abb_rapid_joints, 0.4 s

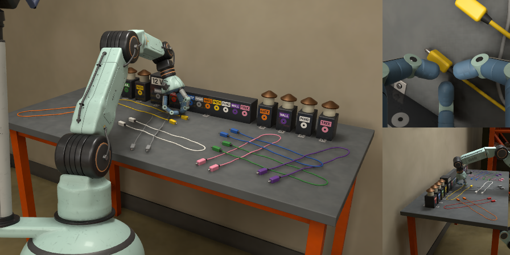R joints 18 30 67 -21 83 -59, 501 -260 21, -33 -34 -88, 61 64 -47, 17, tips 0 -17 132, 15 9 132, -14 8 133. Torso joints 17. Base. Camera -1051 -278 582, 93 -1 -37, -1 -100 2
MoveAbsJ [18.0,29.8,66.7,-20.7,83.5,-59.2], vmax, fine, tool0;
g_MoveTo 17.4;
Set_thumb [0.0,-16.7,132.4];
Set_index [14.6,8.5,132.4];
Set_middle [-14.4,8.2,132.5];
Set_torso [17.0];
Set_base [0.0,0.0,0.0];

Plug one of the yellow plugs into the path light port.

MoveAbsJ [18.2,30.9,68.9,-21.0,80.3,-58.5], vmax, fine, tool0;
g_MoveTo 15.4;
Set_thumb [0.0,-14.7,132.4];
Set_index [12.7,7.6,132.3];
Set_middle [-12.4,7.2,132.5];
Set_base [0.1,0.0,0.0];
